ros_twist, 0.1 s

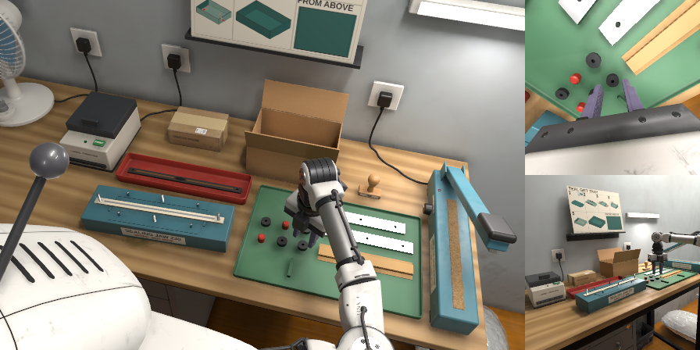R 690 -201 50, -1 1 -100, -44 -90 0, 35. Base. Camera 58 -219 945, 66 14 -74, 26 -97 5

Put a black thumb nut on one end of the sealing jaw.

twist: {linear: {x: 0.000, y: -0.001, z: -0.018}, angular: {x: 0.00, y: 0.00, z: 0.00}}
gripper: {position: 0.035}
cmd_vel: {linear: {x: 0.000, y: 0.000}, angular: {z: 0.00}}
